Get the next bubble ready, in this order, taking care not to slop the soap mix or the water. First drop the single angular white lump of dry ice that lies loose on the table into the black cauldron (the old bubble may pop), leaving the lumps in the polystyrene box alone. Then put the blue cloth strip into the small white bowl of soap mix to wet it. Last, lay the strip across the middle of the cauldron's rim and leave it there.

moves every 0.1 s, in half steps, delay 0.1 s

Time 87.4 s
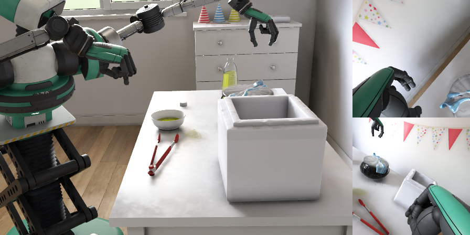C520 R466556490525594522596474504000t521544580i517547624m506544574r490540567l478539560e359543440 L583552601510599499406510531040t515481624i524426625m506425625r490460566l479461560e476527625

hold
hold
hold
hold
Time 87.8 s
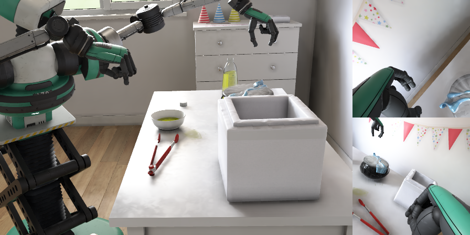C520 R466556490525594522596474504000t521544580i517547624m506544574r490540567l478539560e359543440 L583552601510599499406510531040t515481624i524426625m506425625r490460566l479461560e476527625

hold
hold
hold
hold
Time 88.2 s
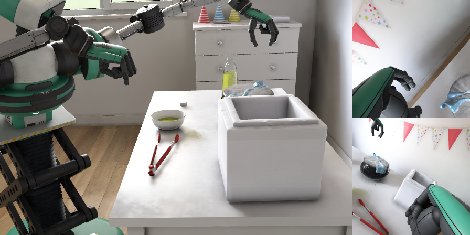C520 R466556490525594522596474504000t521544580i517547624m506544574r490540567l478539560e359543440 L583552601510599499406510531040t515481624i524426625m506425625r490460566l479461560e476527625

hold
hold
hold
hold
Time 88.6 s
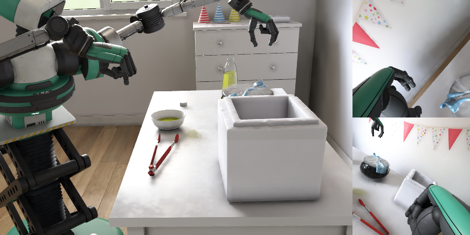C520 R466556490525594522596474504000t521544580i517547624m506544574r490540567l478539560e359543440 L583552601510599499406510531040t515481624i524426625m506425625r490460566l479461560e476527625

done
